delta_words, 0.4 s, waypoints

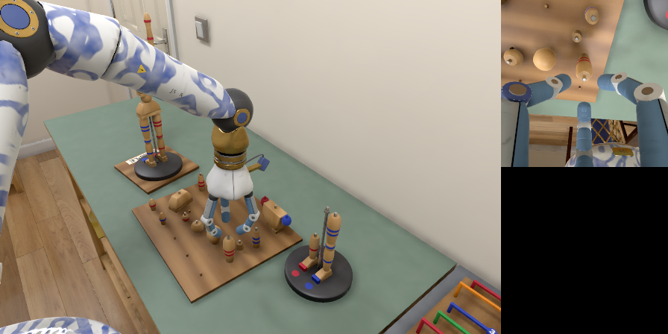R -50 511 539, -6 100 -6, 23 -5 -97, 36, tips 0 -26 146, 22 13 146, -23 13 146. Base. Camera 624, 0 56 83, 100 1 0

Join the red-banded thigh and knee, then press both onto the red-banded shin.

R down 20 close 3t500501501i498499500m502499499 B500500500
